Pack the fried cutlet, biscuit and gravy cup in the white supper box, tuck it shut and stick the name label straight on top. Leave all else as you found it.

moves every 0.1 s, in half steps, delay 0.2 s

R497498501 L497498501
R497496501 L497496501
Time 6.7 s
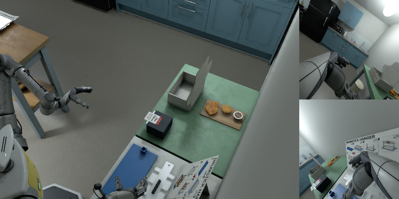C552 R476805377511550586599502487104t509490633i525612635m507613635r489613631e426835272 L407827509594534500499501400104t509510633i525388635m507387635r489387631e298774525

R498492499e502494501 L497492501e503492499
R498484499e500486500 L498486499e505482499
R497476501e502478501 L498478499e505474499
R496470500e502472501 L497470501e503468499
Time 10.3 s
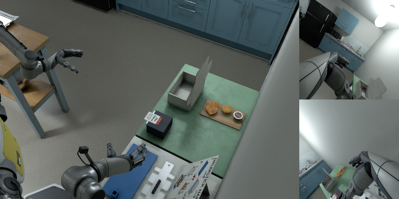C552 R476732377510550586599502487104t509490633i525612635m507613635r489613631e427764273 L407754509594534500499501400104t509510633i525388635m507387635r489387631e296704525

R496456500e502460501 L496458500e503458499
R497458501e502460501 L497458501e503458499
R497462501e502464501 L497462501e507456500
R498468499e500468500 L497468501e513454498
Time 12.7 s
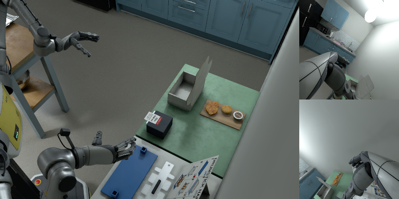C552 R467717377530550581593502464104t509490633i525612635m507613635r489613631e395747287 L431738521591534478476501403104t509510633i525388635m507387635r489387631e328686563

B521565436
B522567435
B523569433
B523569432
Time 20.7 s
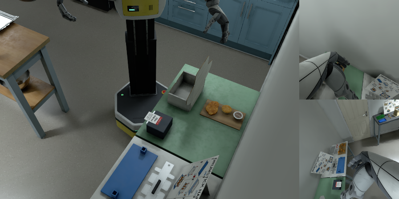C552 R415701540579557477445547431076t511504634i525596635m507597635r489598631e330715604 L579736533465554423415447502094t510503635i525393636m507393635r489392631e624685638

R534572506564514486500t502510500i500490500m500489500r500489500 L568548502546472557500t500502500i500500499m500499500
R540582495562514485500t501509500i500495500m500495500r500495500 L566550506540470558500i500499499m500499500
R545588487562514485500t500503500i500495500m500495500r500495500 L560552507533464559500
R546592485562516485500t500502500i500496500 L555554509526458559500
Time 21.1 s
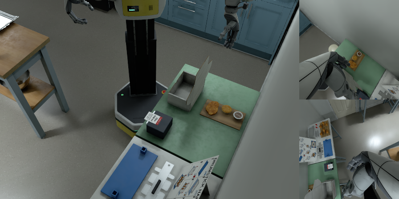C552 R422715545583556495446577466050t513517634i525584635m507583635r489584631e332707602 L593747533454562436447423463091t510501635i525395636m507393635r489392631e627690638

R547596483561516487500t500502500i500498500m500498500 L548554509515452557500
R546598480561518487500t501513498i500493499m500496499 L540552511507448555500
R547602479559520486500t500501500i500499500m500499500 L531552514502442552500
R546604476558520487500i500501500 L522552513500440551500
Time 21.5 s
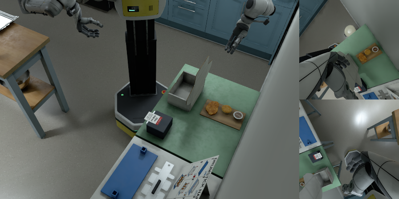C552 R433735541589545508454588512043t514521634i525580635m506580635r489580631e337720585 L605759534451552430499419441096t510505634i525393635m507393635r489392631e628694638

R543608474558522487500t499495501 L516550512499440550500
R542610471557526489500m500501500 L511548509499440550500
R538614471555530493500 L508546507500438548500e510538538
R536616470553534496500 L505546507500438548500
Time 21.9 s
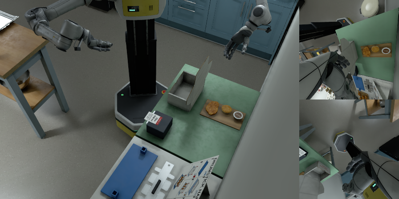C552 R444758535594532511468576556041t514522634i525580635m506579635r489580631e344739574 L611770535469537412553430452096t510505634i525393635m507393635r489392631e632702646

R530616471550540501500 L503544506501440549500
R524616470546544508500 L503544506503440550500
R516616468541546512500 L500542504505442551500
R515616467540546514500 L497542501507442552500
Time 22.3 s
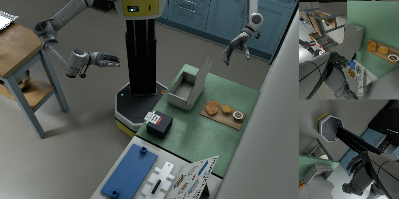C552 R452783528596528497488547587042t514522634i525580635m506580635r489580631e351757571 L615780534500533406589458485096t510505634i525393635m507393635r489392631e634712654

R513614466543546513500 L498542496508444553500
R511612465542546511500 L497542494510446554500
R509596468536540509500 L497542489514448556500
R507576476530532508500 L496542486516448556500
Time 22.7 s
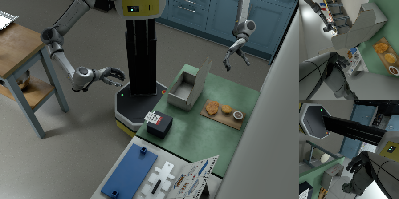C552 R455809519588541478516516597042t514522634i525580635m506580635r489580631e357770572 L618791534525544414597495525096t510505634i525393635m507393635r489392631e634732663

R502542485516520505500 L495546481521450556500
L493550473528456556500e491570464
L489554459540464551500e510514423
L485558445552472546500e524464382
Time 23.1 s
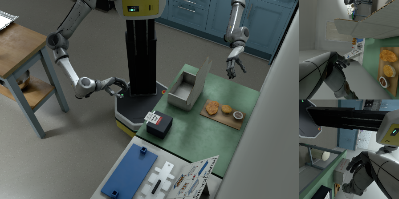C552 R457823514581550470534500594042t514522634i525580635m506580635r489580631e362778572 L619804531531568434575525561096t510505634i525393635m507393635r489392631e631753665

R498498499500500500500 L488552440555482537500e522444362
L489544443555492532500e507472365
L485546445555498532500e486522369
L477562448552498537500e467560365
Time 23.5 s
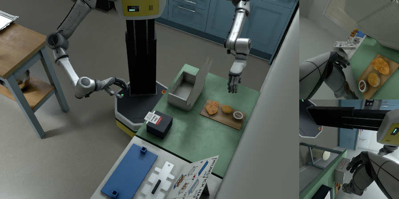C552 R457823514581550470535500594042t514522634i525580635m506580635r489580631e362778572 L617819521515594470554518582096t510505634i525393635m507393635r489392631e634751643

L477570456541498533500
L483570474525498521500
R498498503 L490562490511498509500
L496554500503498502500
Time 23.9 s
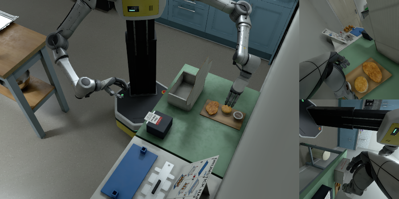C552 R457823514581550470535500594042t514522634i525580635m506580635r489580631e362778572 L613834512491600503551502586096t510505634i525393635m507393635r489392631e629759618

L498536503
L499516502
hold
hold
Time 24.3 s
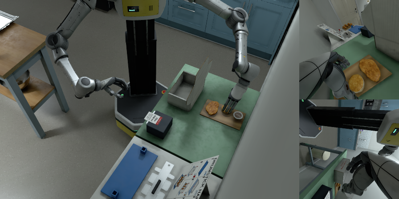C552 R456823514581550470535500594042t514522634i525580635m506580635r489580631e362778573 L612844512489599507550500586096t510505634i525393635m507393635r489392631e624767612

hold
L498496503
hold
R497496505
hold
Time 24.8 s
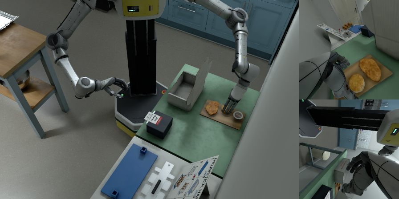C552 R456823514581550470535500594042t514522634i525580635m506580635r489580631e362778573 L612844511489599506550500586096t510505634i525393635m507393635r489392631e624767612

hold
hold
L499512502t500498500i500504500m500504500r500504500
L499528502t501494500i500508500m500507500r500507500
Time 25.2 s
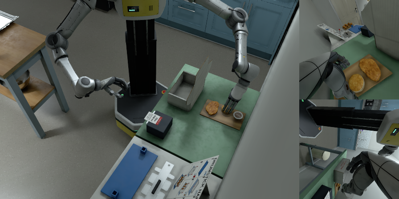C552 R456823515581550470535500594042t514522634i525580635m506580635r489580631e361778573 L612844512489599506550500586096t510505634i525393635m507393635r489392631e624767612

L498540503t501491500i500510500m500510500r500510500
L498544503t502490500i500510500m500510500r500510500
L498540503t502490500i500510500m500510500r500510500
L498530503t502490500i500511500m500510500r500510500
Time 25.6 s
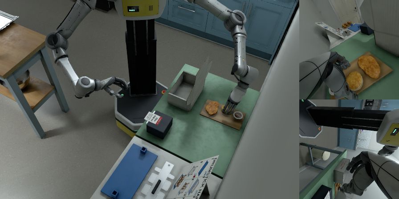C552 R456823515581550470535500594042t514522634i525580635m506580635r489580631e362778573 L613851512489599506550500586079t511497634i525402635m506402635r489401631e622771611

L498520503t502490500i500511500m500511500r500511500
L499510502t502490500i500501500m500505500r500505500
L499504502t500502500i500501500m501500500r500505500
Lt500497500i500503500m500501500r500504500
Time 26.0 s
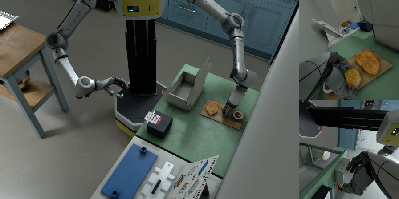C552 R456823515581550470535500594042t514522634i525580635m506580635r489580631e361778573 L612858512489599506550500586056t512487634i525414635m506414635r489415631e619775609

Lt500492499i499507499m500503499
Lt501487498i499508499m499504499
Lt501488499
Lt501486499i500509500m500505500r500502500
Lt501487499
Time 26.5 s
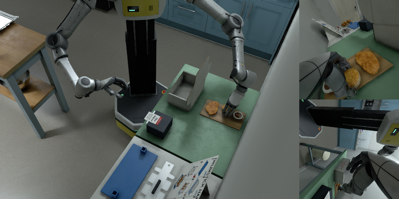C552 R456823515581550470535500594042t514522634i525580635m506580635r489580631e362778573 L612858512489599506550500586055t513486634i525415635m506414635r489420631e619775609

Lt501487498i499509499
Lt501487499
Lt501487499
L498494503t501486499
L498474503t501486499m500504499
L496452500t501486499
L490432494497498501500t501486498e519464507
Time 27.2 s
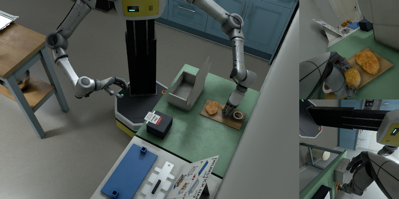C552 R456823515581550470535500594042t514522634i525580635m506580635r489580631e362778573 L612857512489599506550500586055t513486634i525415635m507415636r489421631e620774610

L478420490496498502500t501487498
L462406478495496504500t501487498
L446402469493496505500t501487499
L436400463490494506500t501487499
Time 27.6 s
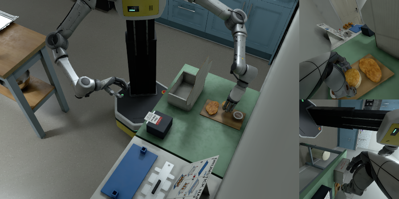C552 R456823515581550470535500594042t514522634i525580635m506580635r489580631e362778573 L610845510489599504549502587054t513486634i525415635m507415635r489421631e623768612

L429400459489494507500t500487499
L425402459489494507500t501487499
L419406460489496507500t500487499
L415410462489496507500t500487499
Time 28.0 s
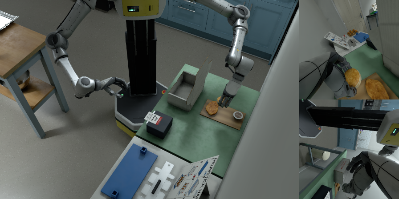C552 R456823515581550470535500594042t514522634i525580635m506580635r489580631e362778573 L597824502485599497545509589054t513486634i525415635m507415635r489421631e626762611

L412412465489496507500t500487498
L408416472489496507500t500487498
L403422480489498507500t500487498
L393430493489502507500t500487499
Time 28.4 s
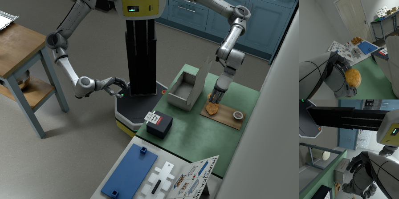C552 R456823515581550470535500594042t514522634i525580635m506580635r489580631e362778573 L579805493481598489542518589054t513486634i525415635m507415635r489421631e624760605

L387444511490504506500t500487499
L386464533494504506500t500487499
L391486557t500487499
L410514580503496502500t500487499
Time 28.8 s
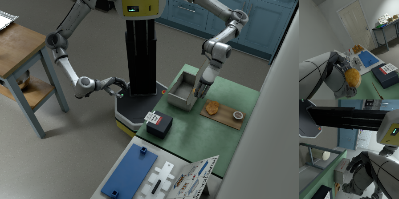C552 R456823515581550470535500594042t514522634i525580635m506580635r489580631e361778573 L554789491476595481541527587054t513486634i525415635m507415635r489421631e619765598

L433536595509486501500t500487499
L464554602517472498500t500487498
L489568602521460496500t500487498
L511578597523454492500t500487498
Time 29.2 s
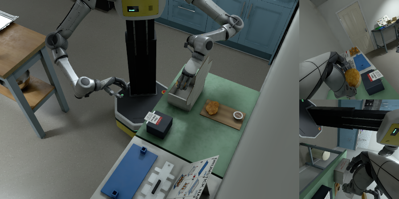C552 R456823515581550470535500594042t514522634i525580635m506580635r489580631e361778573 L536793509476596484534524591054t513486634i525415635m507415635r489421631e615777604

L520582588523454492500t500487499
L527586578523456492500t500487499
L527590564520462493500t500487499
L520588546513474494500t500487499e480536542
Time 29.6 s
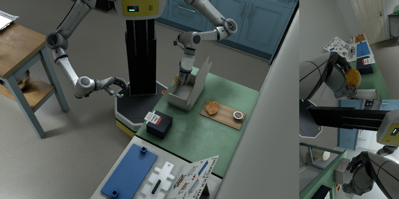C552 R456823515581550470535500594042t514522634i525580635m506580635r489580631e362778573 L538807526483598491506510599054t513486634i525415635m507415635r489421631e612787613

L512578528507486495500t500487499
L506566513505494496500t500487499
L503554506503498499500t500487498
L501530503t500487498
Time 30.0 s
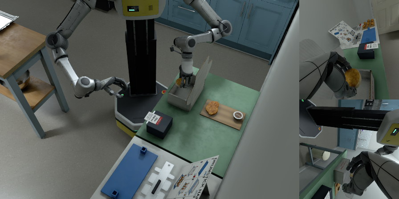C552 R456823515581550470535500594042t514522634i525580635m506580635r489580631e362778573 L542825537487599497486501599054t513486634i525415635m507415635r489421631e608796623

Lt500487498
Lt500487499
Lt500487499
Lt500487499
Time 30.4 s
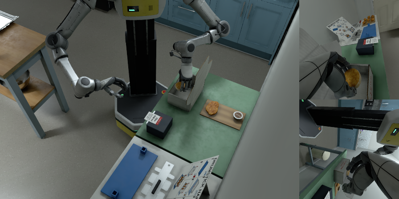C552 R456823515581550470535500594042t514522634i525580635m506580635r489580631e362778573 L543833537487599498485500599054t513486634i525415635m507415635r489421631e606798626

Lt500487499i500508499
L501498503t500487499
Lt500487499
Lt500487498
L501498503t500487498
Lt500487498
Lt500487499
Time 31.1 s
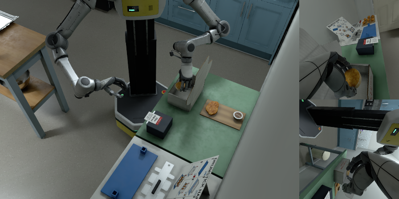C552 R456823515581550470535500594042t514522634i525580635m506580635r489580631e362778573 L543833537488599498485500599054t513486634i526415635m507415635r489421631e606798626

L501516503t500487499
L501552503t500487499
L501578503t500487499
L500588504t500487499e479522520
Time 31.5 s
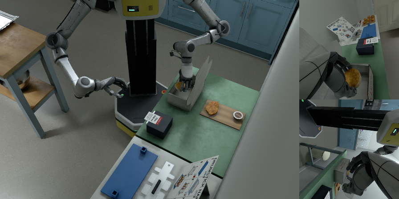C552 R456823515581550470535500594042t514522634i525580635m506580635r489580631e362778573 L543834537488599498485500599054t513486634i526415635m507415635r489421631e606798627

L498578503t500487499e482520515
L501562503t500487498e481516512
L501546503t500487498e485514510
L501532503t500487498e488510505
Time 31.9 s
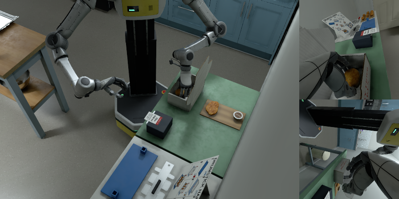C552 R456823515581550470535500594042t514522634i525580635m506580635r489580631e362778573 L543851537488599499485500599054t513486634i526415635m507415635r489421631e602803632

L501520503t500487499e493506500
Lt500487499
Lt500487499
Lt500487499
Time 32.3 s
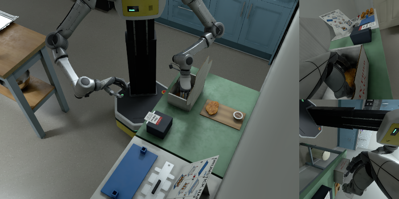C552 R456823515581550470535500594042t514522634i525580635m506580635r489580631e362778573 L543859537488599498485500599054t513486634i526415635m507415635r489421631e600805634

Lt500487499
Lt500493500i499504500m500502500
L499500502t500499500i500500501m500500501
L499498502t500501500i500499500m500499500r500499500
L501498503
L501484503t500501500i500499500m500499500r500498500
L501462503i500499500m500498500r500498500
L499442502500502500500t499504500i500495500m500495500r500494500
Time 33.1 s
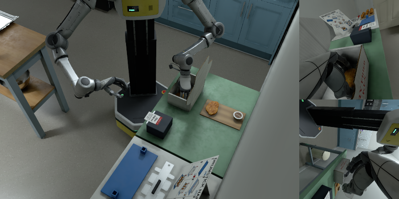C552 R456823515581550470535500594042t514522634i525580635m506580635r489580631e362778573 L543859537488599498485500599057t512487634i526414636m507414635r489420631e600805634

L498426499500504500500t499507500i500492500m500492500r500488500
L499410495498512499500t499509500i499490500m500490500r500483500e535460463
L498392487497524501500t498509500i499489500m500489500r500484500
L498382480497536501500t498510500i499489500m500489500r500487500
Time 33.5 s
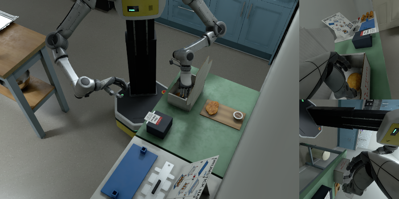C552 R456823515581550470535500594042t514522634i525580635m506580635r489580631e362778573 L543848537487599498486500599066t512491634i526409636m507409636r489413631e603802631

L497378477497546501500t498510500i500490500m500489500r500489500
L494378474495552501500t499508500i500492500m500491500r500491500
L496382470495554501500
L499386469495556501500
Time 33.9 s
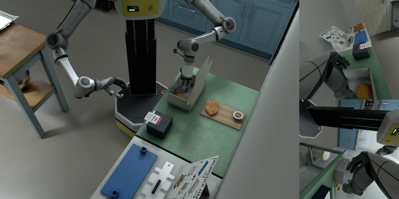C552 R456823515581550470535500594042t514522634i525580635m506580635r489580631e362778573 L542824533487599499511503599094t510505634i525394636m507394636r489394632e615787621

L500388468493556500500
L503392467494556499500
L507394465492556498500
L513396461491554495500
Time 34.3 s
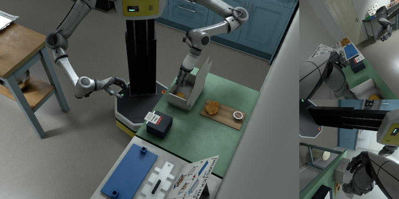C552 R456823515581550470535500594042t514522634i525580635m506580635r489580631e362778573 L542800526488599499550507587102t509508633i525391636m507389636r489388632e625762609

L521398459491552492500
L538410458487550486500
L562428453481546477500
L582462455477536473500
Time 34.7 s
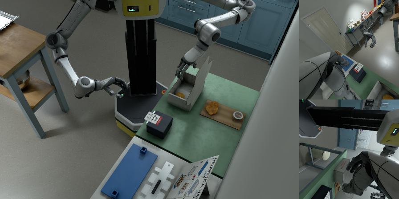C552 R456823515581550470535500594042t514522634i525580635m506580635r489580631e362778573 L546776517493600497583507555102t509508633i525391636m507389636r489388632e626739598

L596504466477526473500
L600544479479524476500
L595574492484528484500
L581594503492534491500
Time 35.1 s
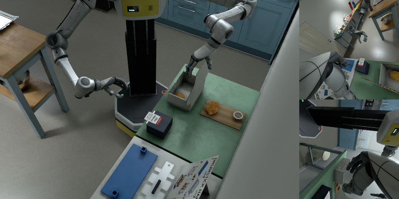C552 R456823514581550470535500594042t514522634i525580635m506580635r489580631e362778573 L561771508508598482594499534102t509508633i525391636m507389636r489388632e626735597

L566604513498540499500
L555610520502544504500
L547612523506548506500
L541614526509550505500
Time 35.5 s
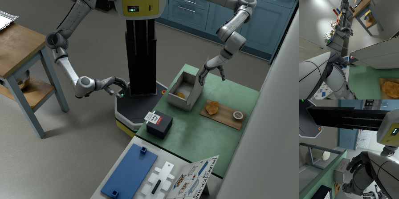C552 R456823515581550470535500594042t514522634i525580635m506580635r489580631e362778573 L579790507508596473599495510102t509508633i525391636m507389636r489388632e628742603

L533614526510548506500
L527614525509544505500
L518608520507536504500e458550453
L513598514506526501500e458542457
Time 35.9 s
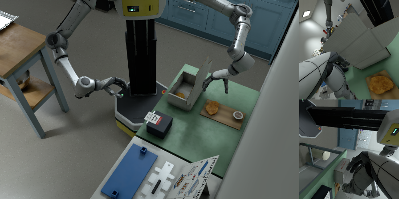C552 R456823515581550470535500594042t514522634i525580635m506580635r489580631e362778573 L588815512493597478596501474102t509508633i525391636m507389636r489388632e623754599

L507582508503514499500e463538465
L503566506501508498500
L500552504
L498536503
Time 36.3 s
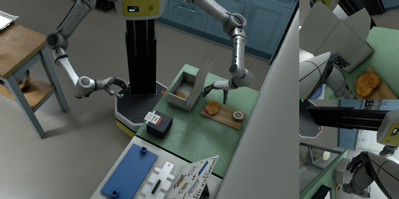C552 R456823514581550470535500594042t514522634i525580635m506580635r489580631e361778573 L592837516485598484589506455102t509508633i525391636m507389636r489388632e616764592

L499516502
hold
hold
hold
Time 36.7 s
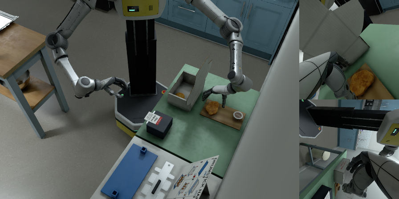C552 R456823515581550470535500594042t514522634i525580635m506580635r489580631e361778573 L592845516486598484588505453102t509508633i525391636m507389636r489388632e612768590

hold
hold
L496496502
hold
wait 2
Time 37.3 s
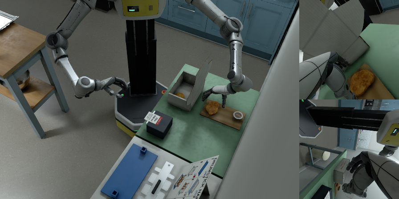C552 R456823515581550470535500594042t514522634i525580635m506580635r489580631e362778573 L592845516486598484588505453102t509508633i525391636m507389636r489388632e612768590

L498512503500502500500t501495500i500499499m500503499r500503500
L499528506500506500500t501492500i500503499m500506499r500506500
L496540507500508500500t502490500i500506499m500509500r500509500
L496542507500506500500t502490500i500507499m500510500r500510500
L497540505500504500500t502490500i500507499m500510500r500510500
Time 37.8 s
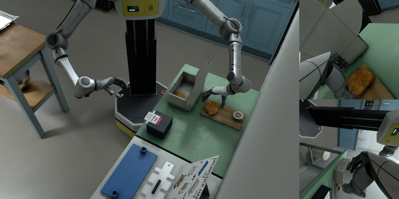C552 R456823515581550470535500594042t514522634i525580635m506580635r489580631e362778573 L592849516486598484587505451091t510502634i524395636m507394635r489393632e610771588

L500532504498504499500t502489500i500508500m500510500r500510500
L500520504t501494500i500510500m500510500r500510500
L497510505t500500501i500510500m500510500r500510500
L498504503501500498500t500498500i501500500m500500501r500504500
